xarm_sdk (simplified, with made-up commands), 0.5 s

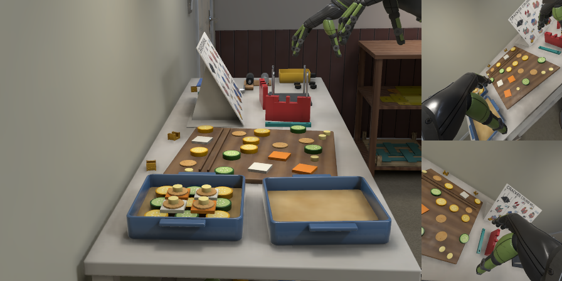R 416 76 1118, 0 -1 -100, 100 0 0, 96, tips 15 -12 123, 21 106 124, 4 106 125, -13 107 122, -28 104 102. L 260 382 1201, 0 -1 -100, -100 0 0, 96, tips 15 12 123, 21 -106 124, 4 -106 125, -13 -107 122, -28 -104 102. Base. Camera 217 1617 1367, 30 -90 -31, -95 -31 -2
right.set_servo_cartesian([416.4, 75.9, 1118.1, 179.8, 0.5, 90.0])
right.set_gripper_position(850)
right.move_thumb(15.0, -12.0, 123.1)
right.move_index(21.1, 105.6, 124.3)
right.move_middle(4.0, 106.3, 125.3)
right.move_ring(-12.5, 106.7, 121.6)
right.move_little(-28.1, 104.3, 102.2)
left.set_servo_cartesian([259.9, 382.5, 1201.3, -179.7, -0.5, -89.9])
left.set_gripper_position(850)
left.move_thumb(15.0, 12.0, 123.1)
left.move_index(21.1, -105.6, 124.2)
left.move_middle(4.0, -106.2, 125.3)
left.move_ring(-12.6, -106.9, 121.5)
left.move_little(-28.2, -104.3, 102.2)
base.move(0.0, 0.0, 0.0)

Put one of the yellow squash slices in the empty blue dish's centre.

right.set_servo_cartesian([421.5, 68.7, 1116.6, 180.0, 0.0, 90.0])
right.move_thumb(14.9, -12.0, 123.1)
left.set_servo_cartesian([265.2, 374.5, 1202.7, -180.0, -0.1, -90.0])
base.move(36.4, -100.0, -9.0)
